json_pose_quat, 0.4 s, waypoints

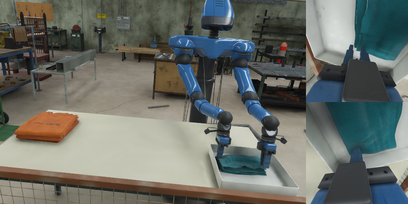R 693 9 32, 15 -1 -99, 99 0 15, 0. L 779 220 58, 23 0 -97, -97 0 -23, 24. Base. Camera 1818 -335 736, -94 -4 -35, -7 100 6
{"right": {"position": [0.693, 0.009, 0.032], "rotation": [0.055, 0.705, 0.705, 0.048], "gripper": 0.000}, "left": {"position": [0.779, 0.220, 0.058], "rotation": [0.081, -0.702, 0.703, -0.082], "gripper": 0.024}, "base": [0.000, 0.000, 0.000]}

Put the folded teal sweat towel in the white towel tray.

{"right": {"position": [0.692, 0.009, 0.031]}, "left": {"position": [0.779, 0.220, 0.039]}}
